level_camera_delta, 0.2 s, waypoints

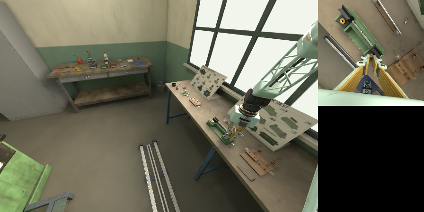R 509 651 457, 0 100 0, 87 0 -48, 13. Base. Camera 728, 0 63 78, 100 0 0

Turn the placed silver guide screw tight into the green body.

R499500501500518500487 B500500500
